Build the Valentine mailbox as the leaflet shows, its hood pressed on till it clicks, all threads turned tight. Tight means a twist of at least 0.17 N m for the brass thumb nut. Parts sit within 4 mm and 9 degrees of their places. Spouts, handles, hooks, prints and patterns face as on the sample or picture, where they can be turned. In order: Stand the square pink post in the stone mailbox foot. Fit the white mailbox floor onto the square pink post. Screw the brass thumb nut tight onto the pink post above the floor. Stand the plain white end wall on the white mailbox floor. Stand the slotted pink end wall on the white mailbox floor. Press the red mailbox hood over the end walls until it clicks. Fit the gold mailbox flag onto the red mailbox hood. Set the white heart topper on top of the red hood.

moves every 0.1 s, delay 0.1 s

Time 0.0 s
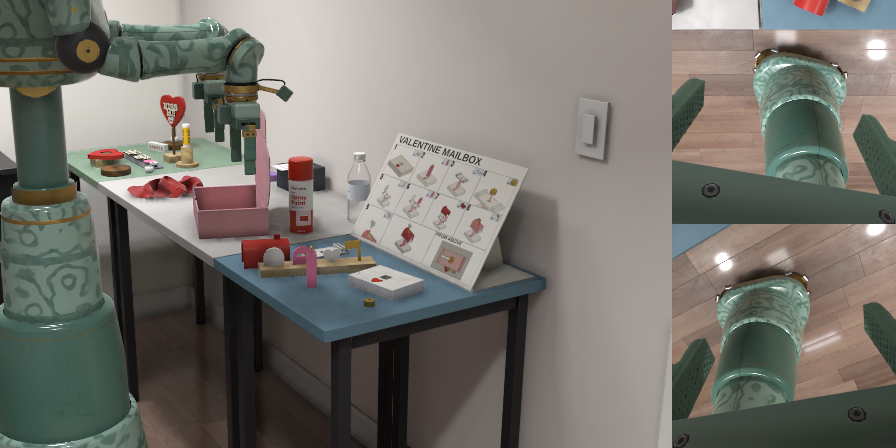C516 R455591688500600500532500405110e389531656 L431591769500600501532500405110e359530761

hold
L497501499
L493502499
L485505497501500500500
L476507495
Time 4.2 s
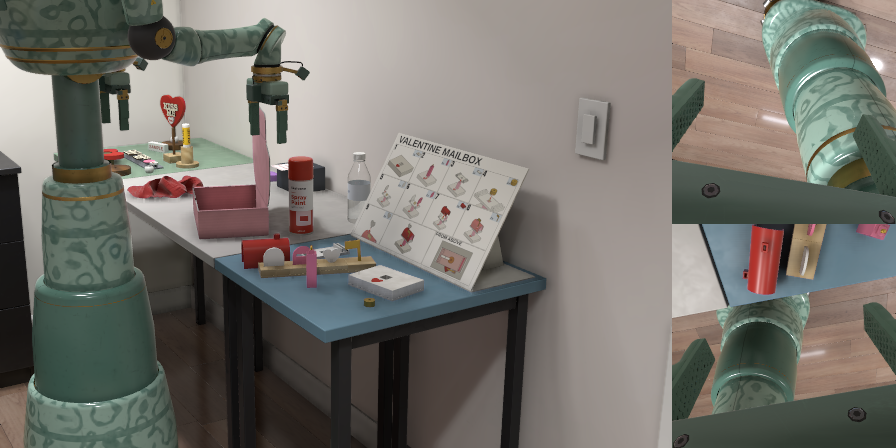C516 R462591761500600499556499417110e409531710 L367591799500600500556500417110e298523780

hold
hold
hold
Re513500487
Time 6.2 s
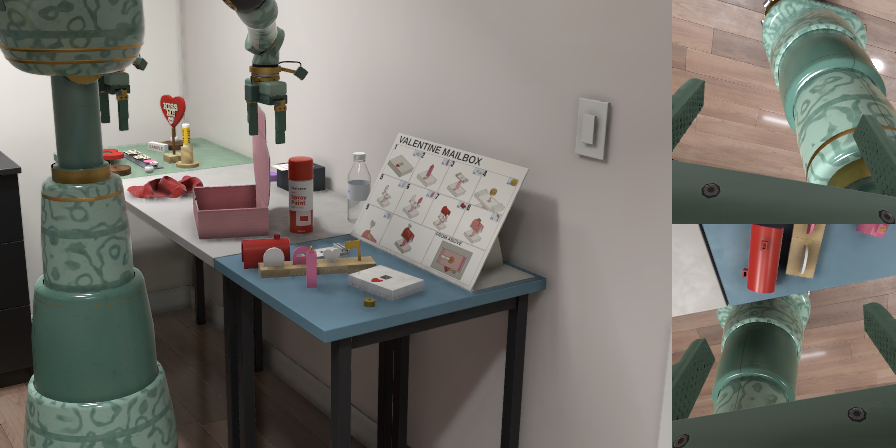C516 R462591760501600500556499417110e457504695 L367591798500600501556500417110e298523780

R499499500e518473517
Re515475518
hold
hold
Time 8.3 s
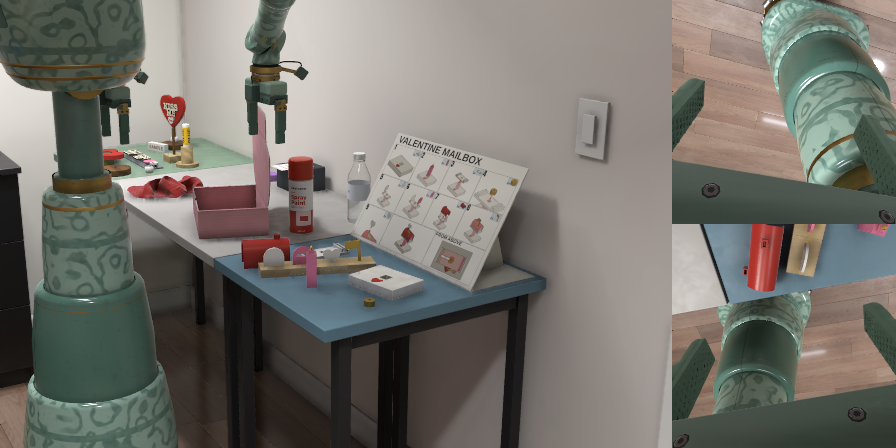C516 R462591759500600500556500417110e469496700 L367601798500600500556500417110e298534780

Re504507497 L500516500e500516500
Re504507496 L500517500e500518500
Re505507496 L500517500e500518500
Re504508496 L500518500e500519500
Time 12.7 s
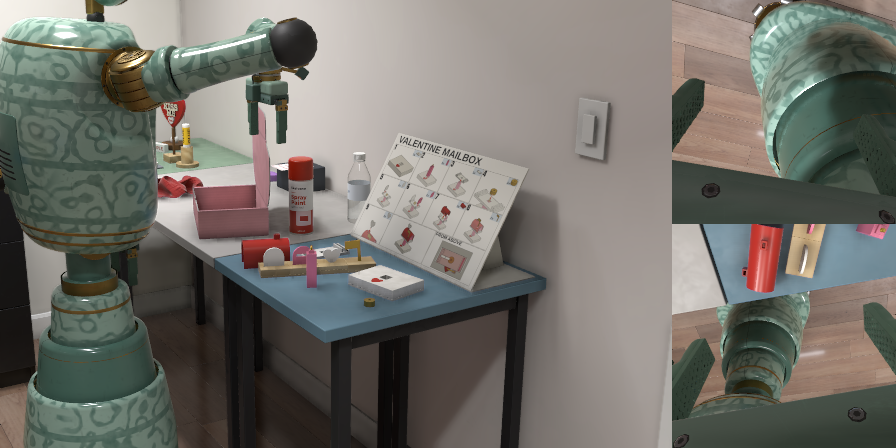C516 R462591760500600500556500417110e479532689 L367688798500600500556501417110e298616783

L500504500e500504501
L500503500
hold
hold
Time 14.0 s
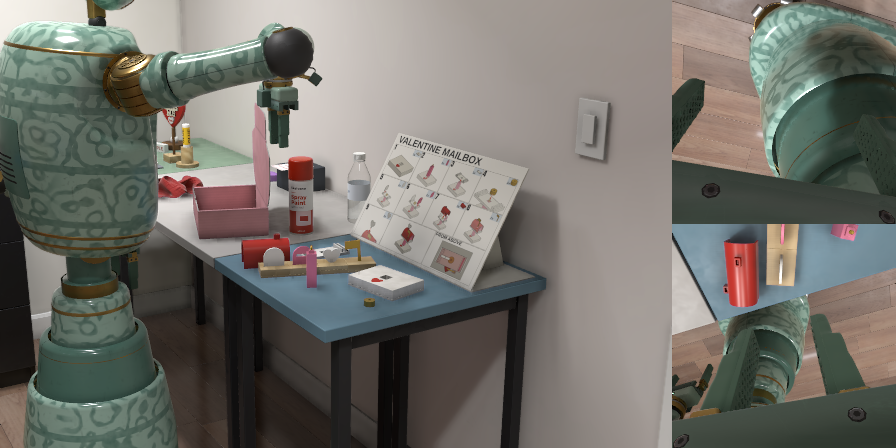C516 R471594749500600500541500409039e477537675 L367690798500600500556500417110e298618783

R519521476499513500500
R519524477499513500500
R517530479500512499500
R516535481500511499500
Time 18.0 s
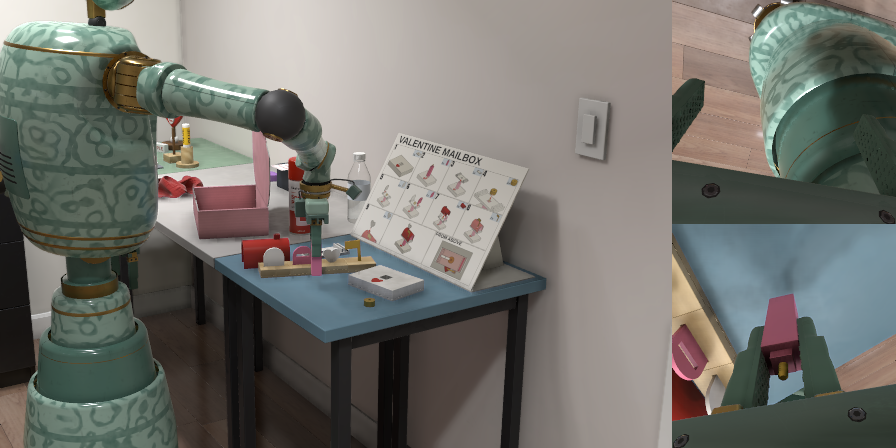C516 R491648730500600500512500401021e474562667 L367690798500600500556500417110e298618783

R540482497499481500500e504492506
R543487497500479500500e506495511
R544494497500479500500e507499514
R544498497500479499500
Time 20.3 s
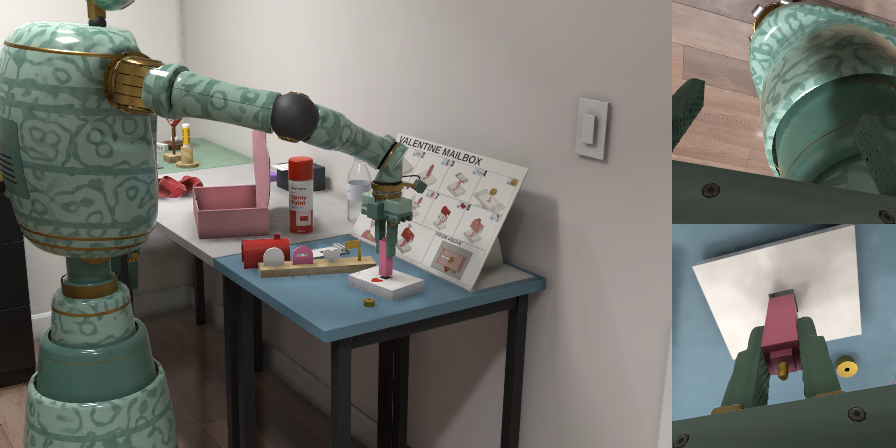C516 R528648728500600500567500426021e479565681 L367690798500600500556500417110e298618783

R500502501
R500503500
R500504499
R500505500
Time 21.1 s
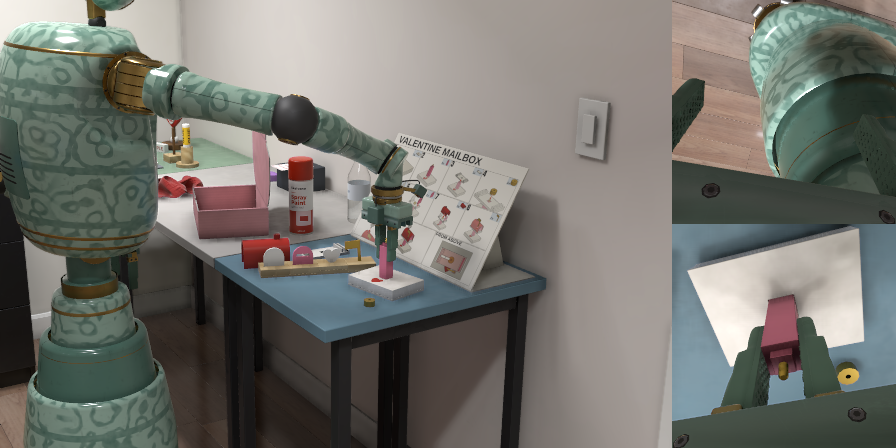C516 R528651728501600499568499426021e480567683 L367690798500600500556500417110e298618783

R499508499
R499509499
R499509499
R499509500
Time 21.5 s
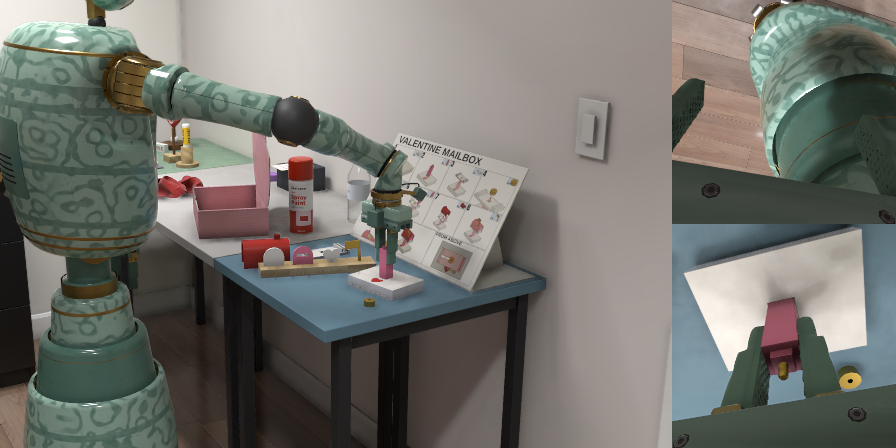C516 R528653728501600499568499426021e480568683 L367690798500600500556500417110e298618783

R499509500
R499509500
R499509500
hold
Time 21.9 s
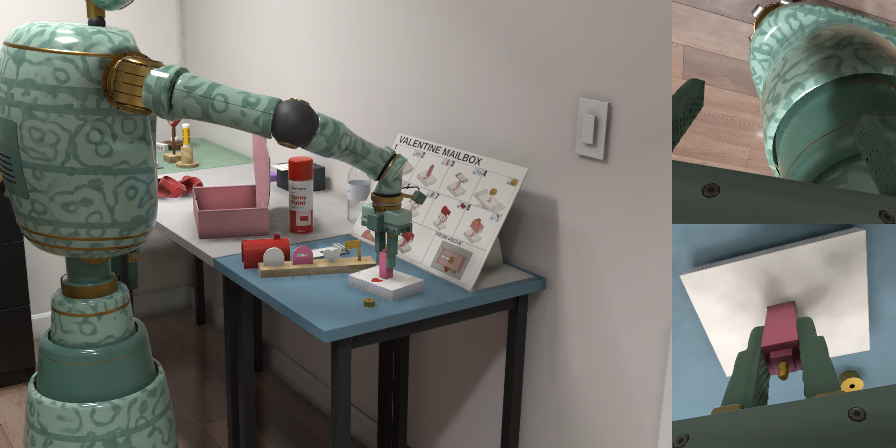C516 R528655728501600499568499426021e480569684 L367690798500600500556500417110e298618783

R499510499
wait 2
R499506499
R499502500500500500514
hold
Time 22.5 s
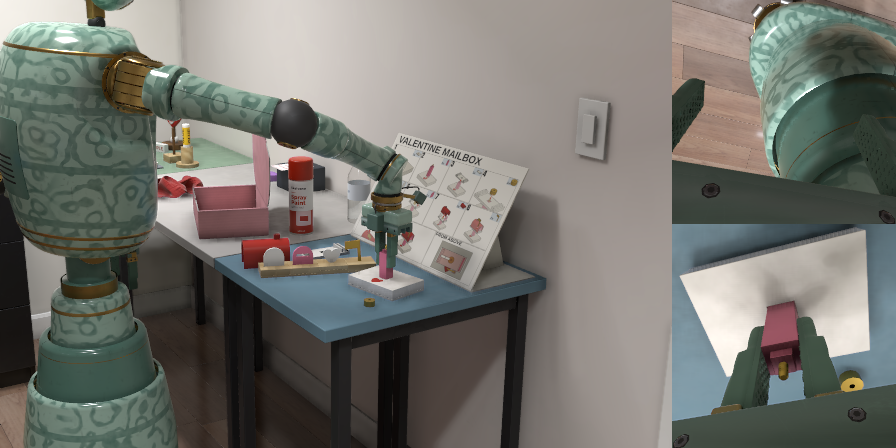C516 R528655728501600499568499426033e480569684 L367690798500600500556500417110e298618783

hold
R499499500
hold
hold
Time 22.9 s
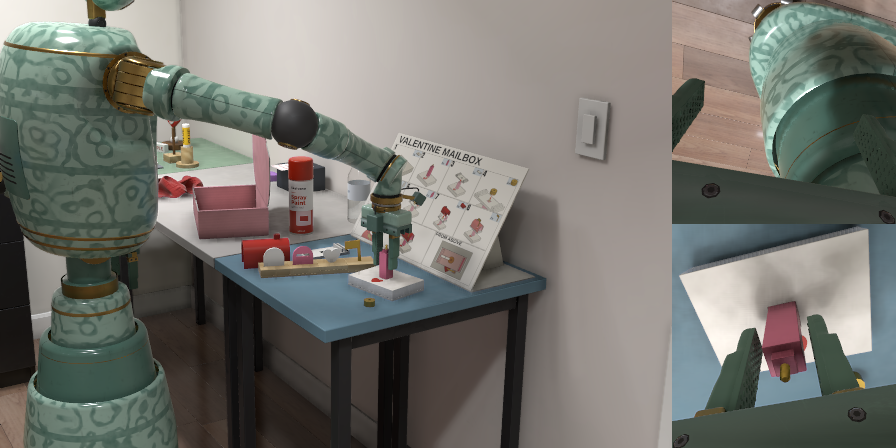C516 R528655728501600499568499426035e480569684 L367690798500600500556500417110e298618783

hold
R500494500
R500488500
R500482500
R500479500
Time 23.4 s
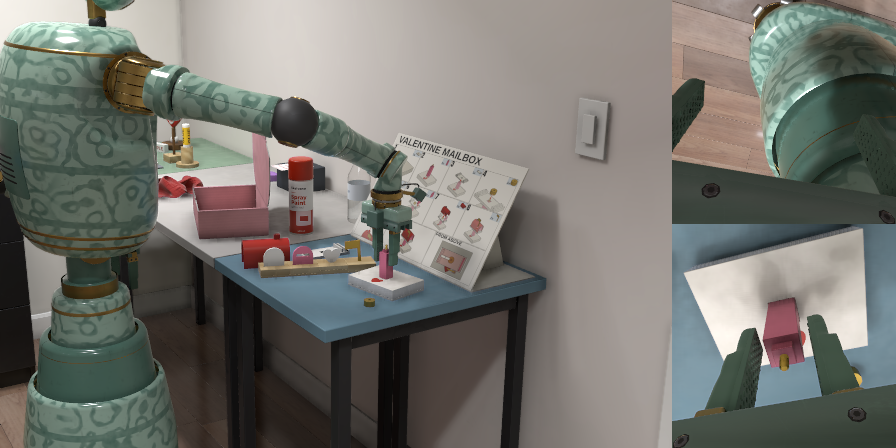C516 R528652728501600499568499426035e480568683 L367690798500600500556500417110e298618783

R500476499e500486493
R499474501e500485494
R497474504e500486496
R494475509500501500500
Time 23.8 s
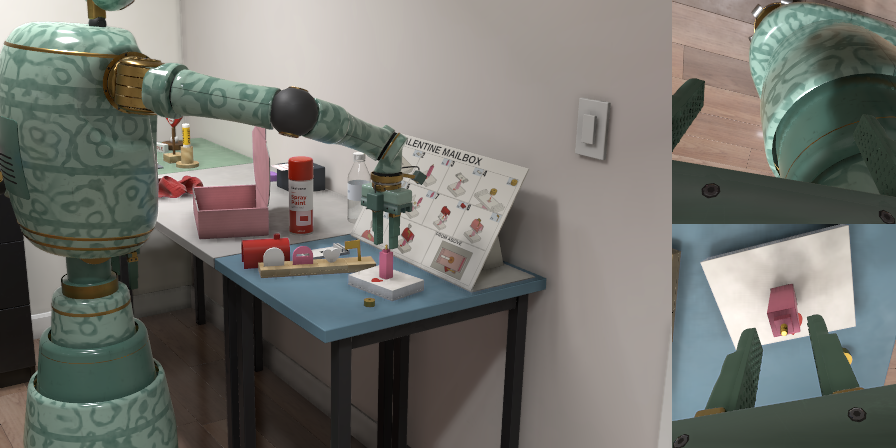C516 R528642728501600499568499426035e480563680 L367690798500600500556501417110e298618783

R487479521500503500500
R480484533500505501500
R476490542500506501500
R474495544500506500538
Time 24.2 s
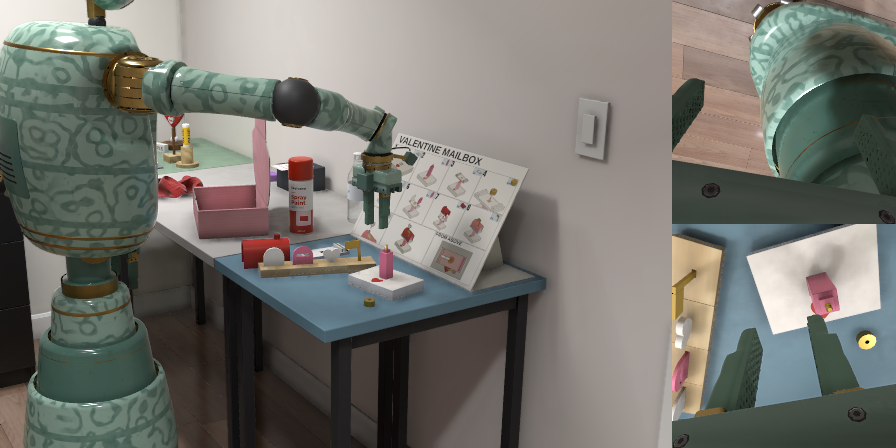C516 R521634738501600499564499423035e480558682 L367690798500600501556501417110e298618783

R473499545500506500500
R472503545500506500500
R472507546500506500500e505500534
R472509545501506500500e504501536
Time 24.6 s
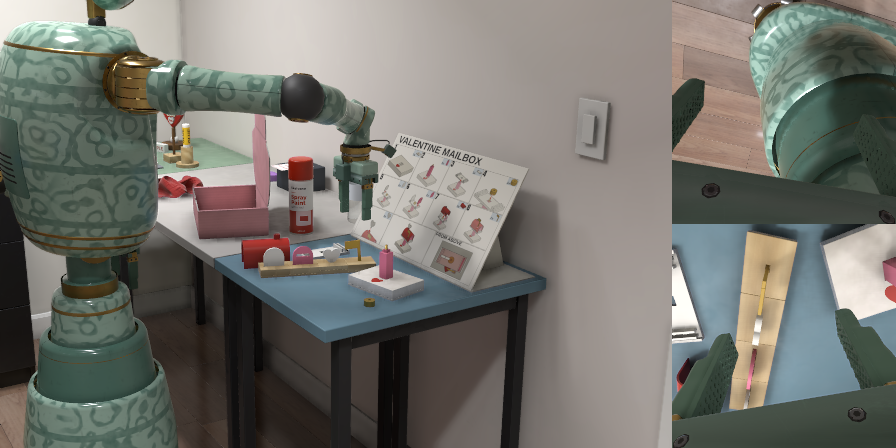C516 R509635760501600499556498417073e483558696 L367690798500600501556501417110e298618783

R473512544501506500500
R474516543501506500500
R476524540500505500500
R478529537500504500500
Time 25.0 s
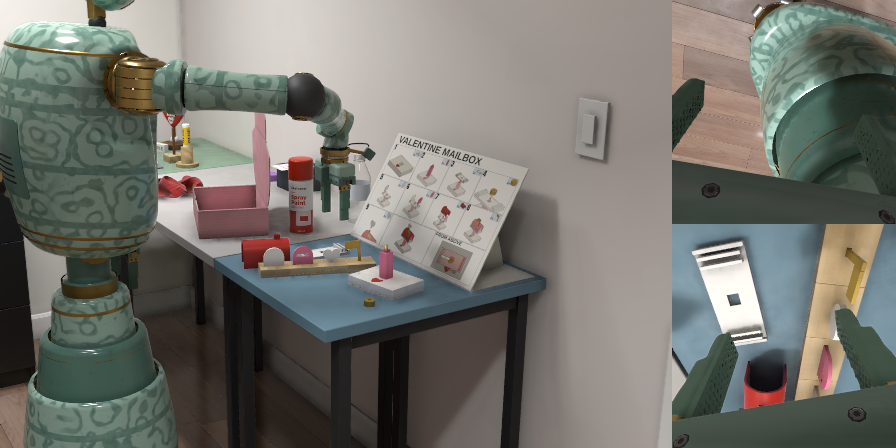C516 R499641775501600500549499413073e483560708 L367690798500600501556501417110e298618783

R484531527501503500500
R489531517501502500500
R495524508
R498516503
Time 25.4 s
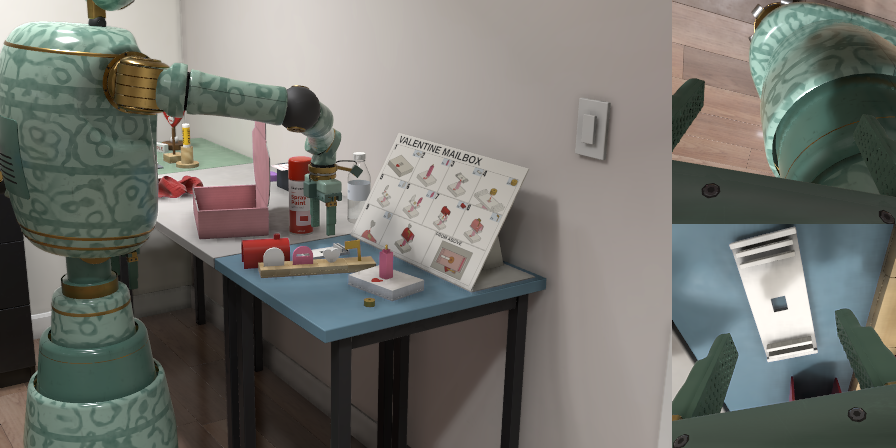C516 R493654786501600499546499411073e480568721 L367690798500600500556501417110e298618783

R500507500
R500502499
R501500499500501500500
hold
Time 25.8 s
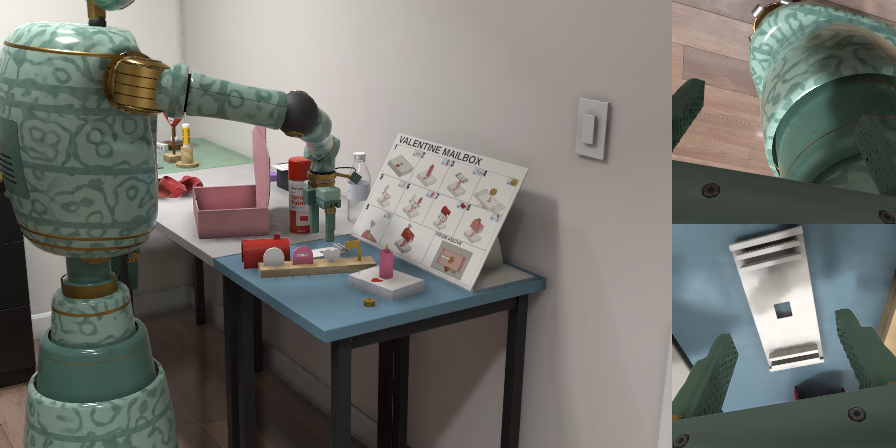C516 R493656786501600500546499411073e479571722 L367690798500600500556500417110e298618783

hold
R499503500
R499507500
R500514500
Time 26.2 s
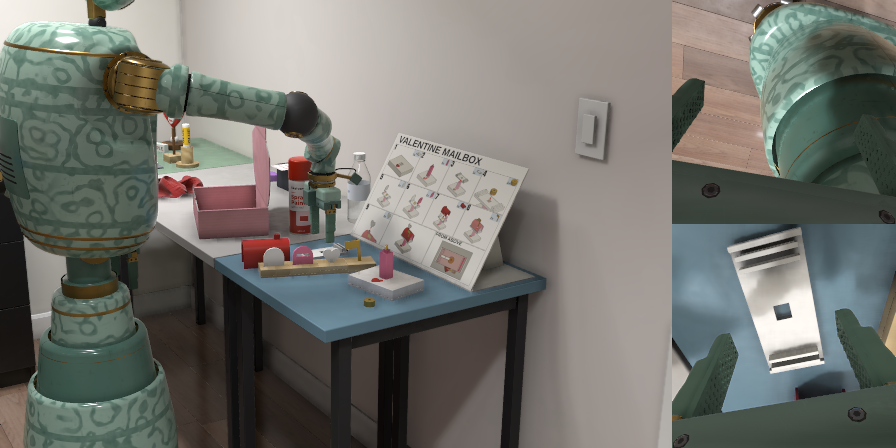C516 R493657786501600500545499411073e479571722 L367690798500600500556500417110e298618783

R501518501
R500519500
R500515500
R500510500501500500500
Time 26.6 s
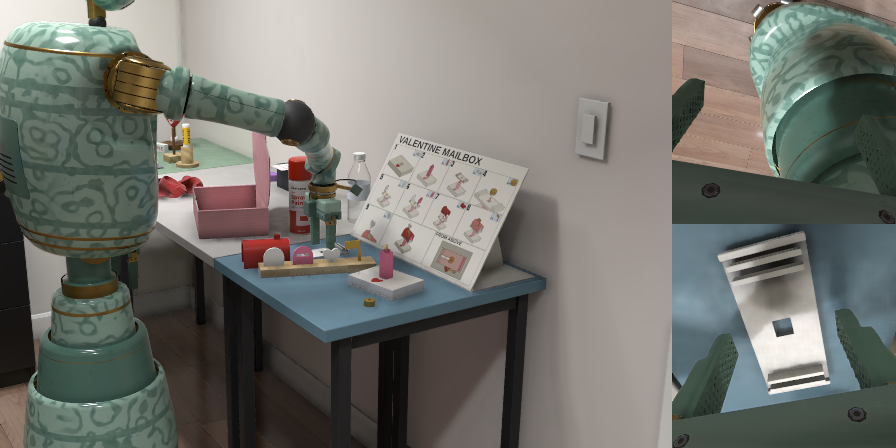C516 R493665786501600499545499411073e477575724 L367690798500600500556500417110e298618783

R500505500
R500502500
hold
hold
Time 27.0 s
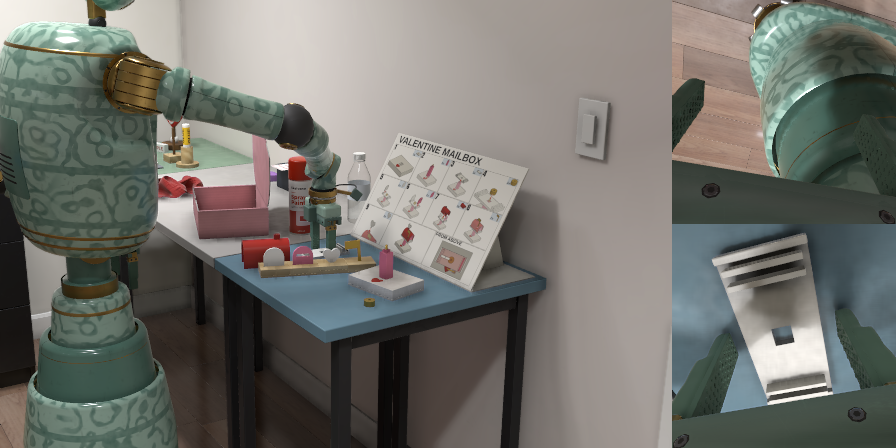C516 R493667786501600500545500411073e477577724 L367690798500600500556500417110e298618783

R499500500500500500460
R500500499500500500460
R500500499500500500460
R500500500500500500490
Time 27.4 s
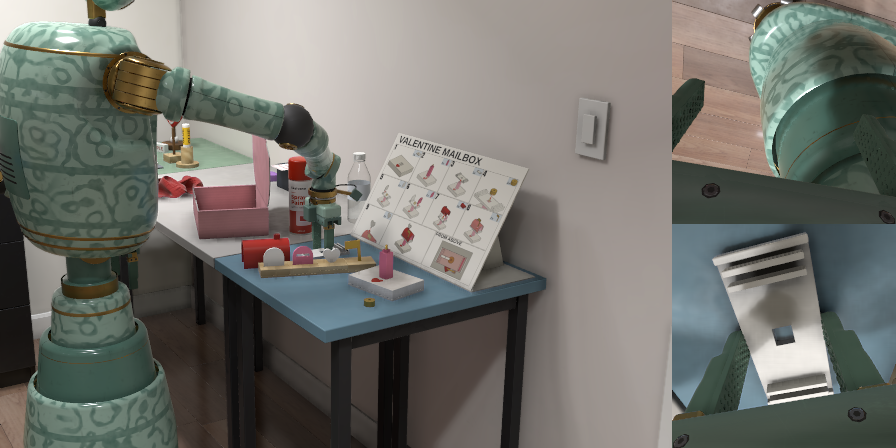C516 R493667786501600500545500411053e477578724 L367690798500600500556500417110e298618783

R499500500500500500490
R499500500500500500490
hold
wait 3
R500495500
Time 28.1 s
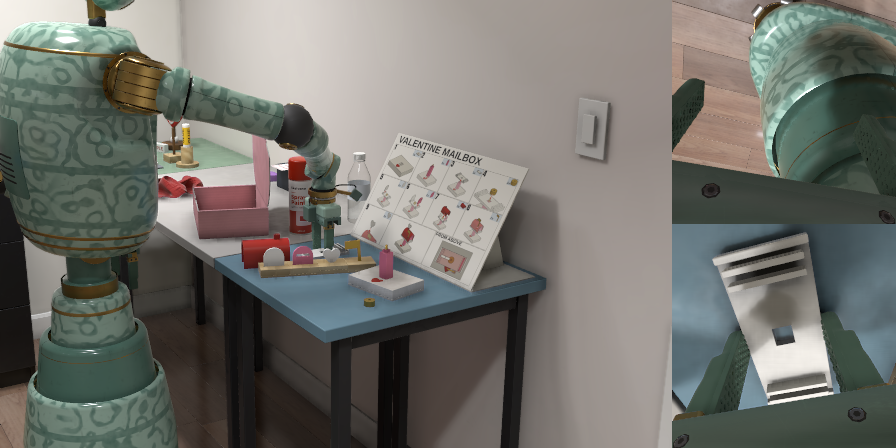C516 R493667786501600500545500411053e477578724 L367690798500600500556500417110e298618783

R500489499
R501479498500501500500e506484495
R503471495500504500500
R508464488500508500500
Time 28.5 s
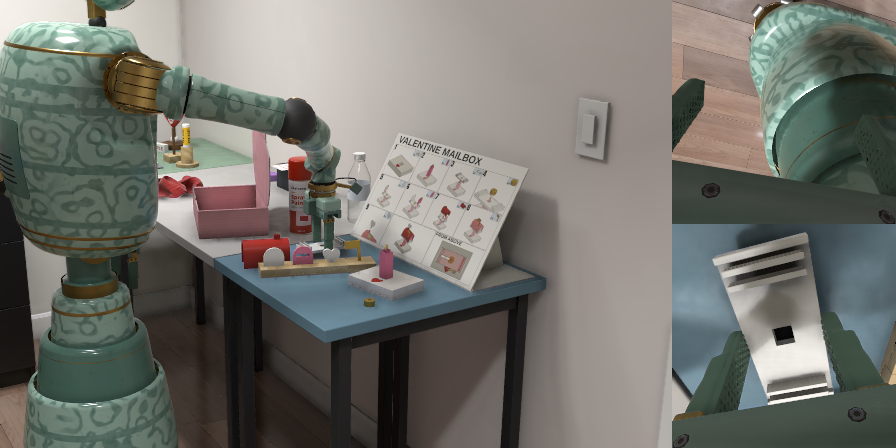C516 R493661786501600500544500410053e478574723 L367690798500600500556500417110e298618783

R511462481500512500500
R515463475499516501500
R517468471499518501500
R518474468500520500500
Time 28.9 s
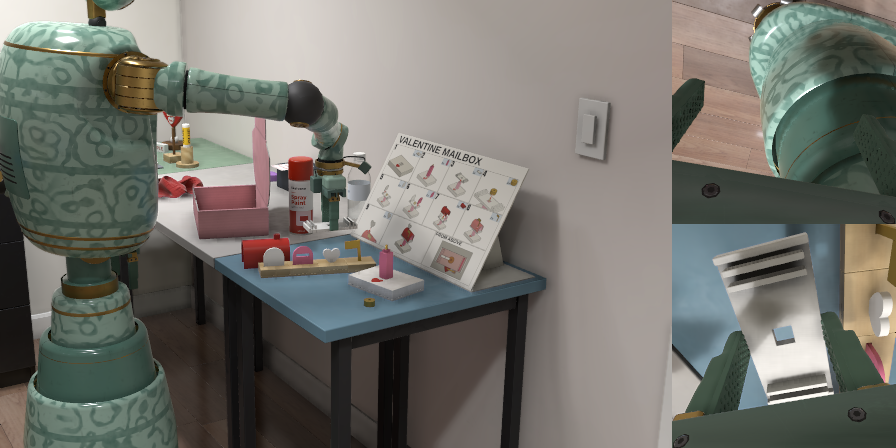C516 R499644776501600500523500403053e483562711 L367690798500600500556500417110e298618783

R519478466500521500500
R520482465499522500500
R521485465499523500500
R521488465500523500500
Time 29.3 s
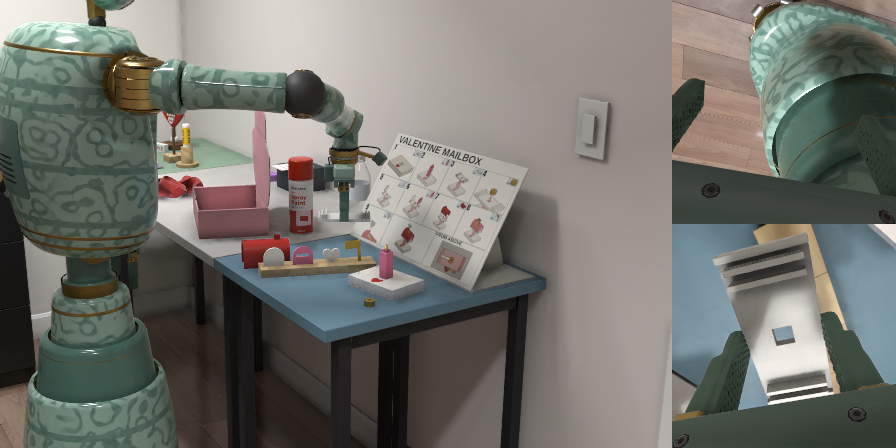C516 R506637763501600500495500400053e483557701 L367690798500600500556500417110e298618783

R521490465500523500500e497490475
R521493464500523500500e497491478
R521495464499523500500
R521498463499523500500
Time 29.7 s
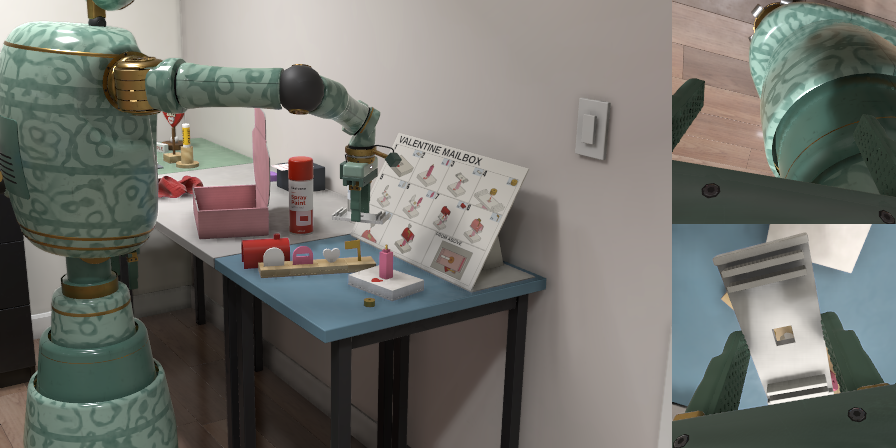C516 R517634746501600500458500409053e482553688 L367690798500600500556500417110e298618783

R521500464500523500500
R520504466500522500500
R518508469500520499500
R514513476499515499500
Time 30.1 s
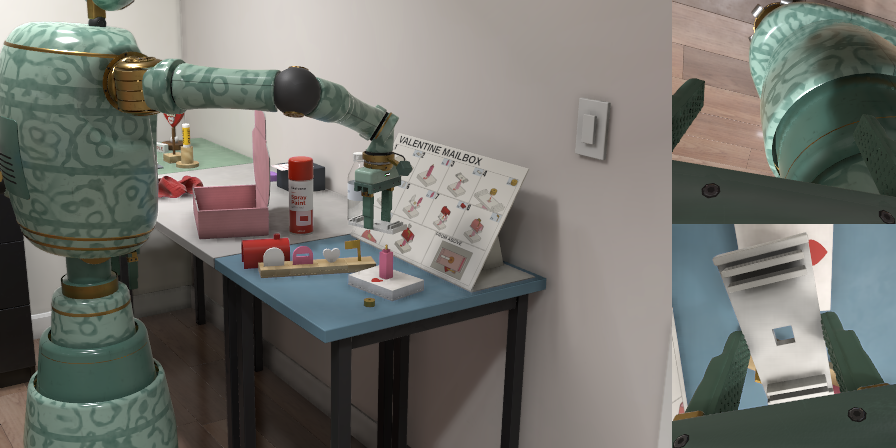C516 R525635732501600500432500427053e480554682 L367690798500600500556500417110e298618783

R508516485499509500500
R504514494500504500500
R501509498
R500504500
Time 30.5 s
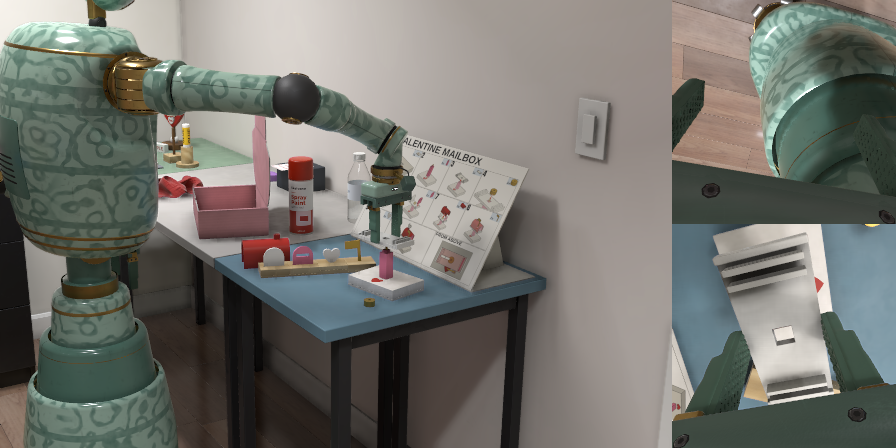C516 R528641728501600499426500433053e480557682 L367690798500600500556500417110e298618783

hold
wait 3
R500500500
R501501501
R501502501
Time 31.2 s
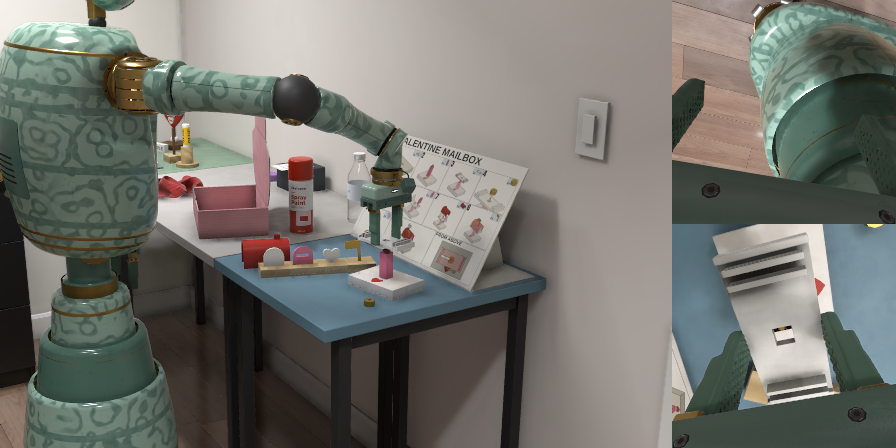C516 R528641728501600499426500433053e480557682 L367690798500600500556500417110e298618783

R500503500
R500504500
R500504500
R500503500
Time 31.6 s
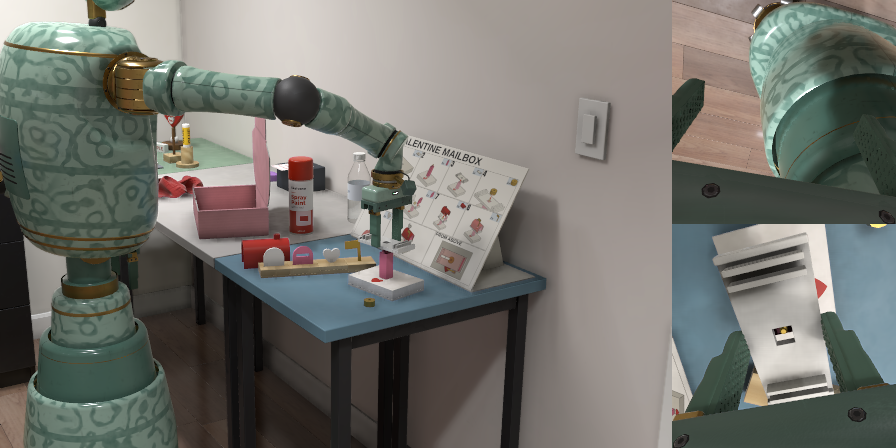C516 R528643728501600499426500433053e481558683 L367690798500600500556500417110e298618783

R500503500
R499503500
R499504500
R500504500
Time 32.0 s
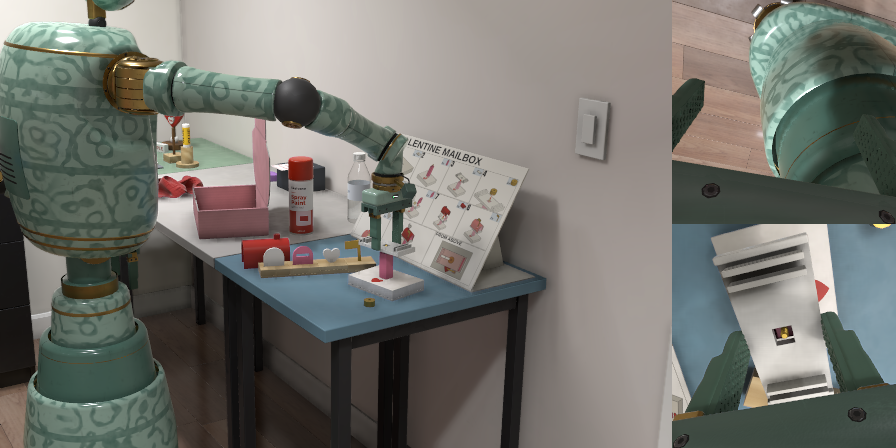C516 R528644729501600499426500433053e481559683 L367690798500600500556500417110e298618783

R500504500
hold
R500501500
hold
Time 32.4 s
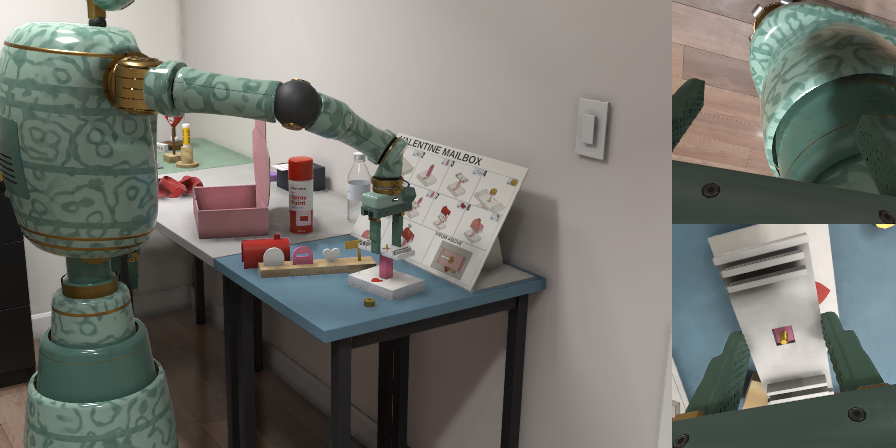C516 R528646729501600499426500433053e481560684 L367690798500600500556501417110e298618783

hold
R499500500500500500514
hold
hold
hold
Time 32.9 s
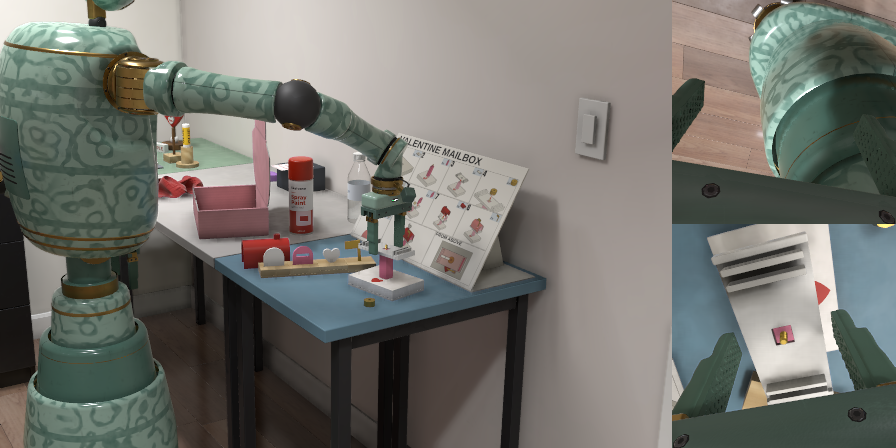C516 R528646729501600499426500433067e481560683 L367690798500600500556501417110e298618783

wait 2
R500494500
R500489499
R500483499
R499481498500498500500
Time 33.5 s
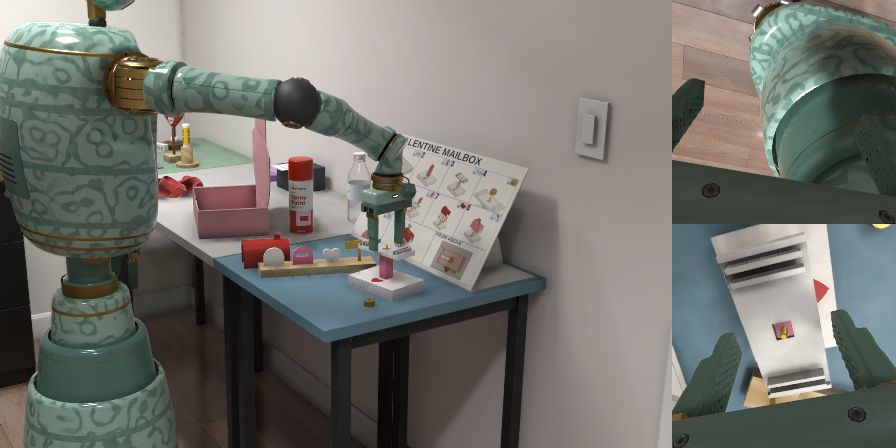C516 R528643728501600499426500433067e481559683 L367690798500600500556500417110e298618783

R497482494500491500500
R494487487500484500500
R492492480500476500500
R491496475500470500475e490498475
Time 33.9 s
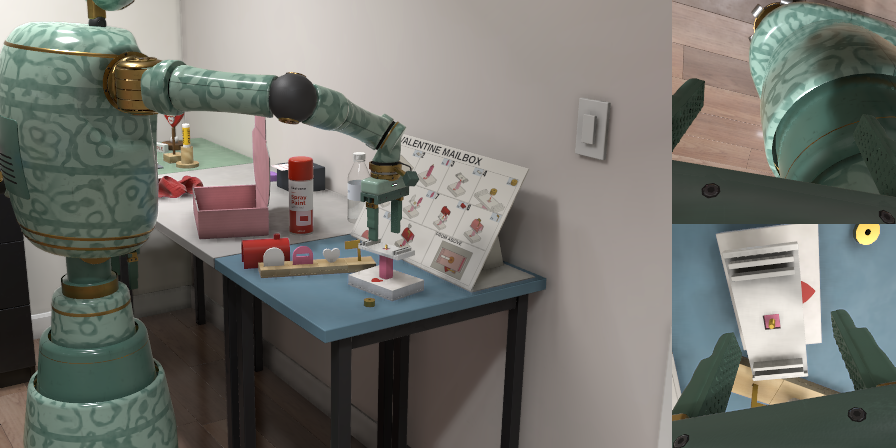C516 R526637725502600499438500422067e479556678 L367690798500600500556500417110e298618783

R489502473500467500500e489499475
R489506473500467501500
R489510473500467501500
R490514474500468500500
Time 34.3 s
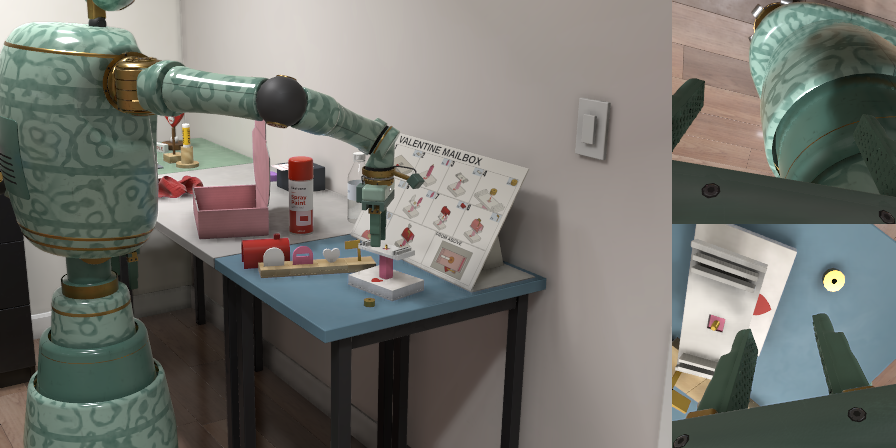C516 R522638714501600500480500402042e475556667 L367690798500600500556500417110e298618783

R490520475500469500500
R491525478500472500500
R494529483499479500500
R496529489499487500500
